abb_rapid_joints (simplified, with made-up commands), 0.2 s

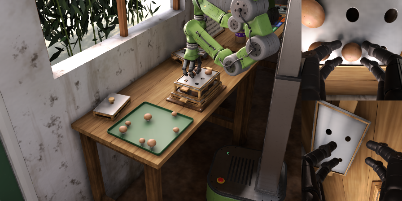R joints 30 -21 76 51 129 135 -65, 429 -397 130, 0 0 -100, -96 26 0, 54, tips 18 -35 147, 18 35 147, -18 35 147, -18 -35 147. L joints -32 -31 63 82 117 152 43, 360 25 125, -1 0 -100, 26 96 0, 37, tips 19 26 147, 18 -26 147, -18 -26 147, -18 26 146. Torso joints 748. Base. Camera -37 1559 960, 33 -78 -54, -93 -36 -5
T_ROB_R: MoveAbsJ [29.7,-21.1,76.3,51.3,129.3,135.4,-65.0], v10, fine, tool0;
T_ROB_R: g_MoveTo 53.9;
T_ROB_R: Set_thumb [18.4,-34.9,146.8];
T_ROB_R: Set_index [18.4,34.9,146.8];
T_ROB_R: Set_middle [-18.4,35.2,146.9];
T_ROB_R: Set_ring [-18.4,-35.0,146.7];
T_ROB_L: MoveAbsJ [-31.5,-30.6,62.7,81.8,117.0,151.5,43.2], v10, fine, tool0;
T_ROB_L: g_MoveTo 36.7;
T_ROB_L: Set_thumb [18.5,26.3,146.8];
T_ROB_L: Set_index [18.4,-26.5,146.8];
T_ROB_L: Set_middle [-18.4,-26.3,146.9];
T_ROB_L: Set_ring [-18.4,26.2,146.2];
Set_torso [747.6];
Set_base [0.0,0.0,0.0];

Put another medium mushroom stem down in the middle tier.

T_ROB_R: MoveAbsJ [29.7,-21.2,76.3,51.4,129.3,135.4,-65.0], v10, fine, tool0;
T_ROB_R: g_MoveTo 53.7;
T_ROB_R: Set_thumb [18.4,-34.7,147.0];
T_ROB_R: Set_index [18.4,34.4,146.5];
T_ROB_R: Set_middle [-18.4,34.8,146.7];
T_ROB_R: Set_ring [-18.4,-35.5,146.6];
T_ROB_L: MoveAbsJ [-30.3,-34.0,71.1,78.6,112.7,156.5,37.6], v200, fine, tool0;
T_ROB_L: g_MoveTo 36.3;
T_ROB_L: Set_thumb [18.5,26.2,146.9];
T_ROB_L: Set_index [18.4,-26.4,146.9];
T_ROB_L: Set_middle [-18.4,-26.1,147.0];
T_ROB_L: Set_ring [-18.4,27.1,146.2];
Set_base [0.2,0.0,0.0];
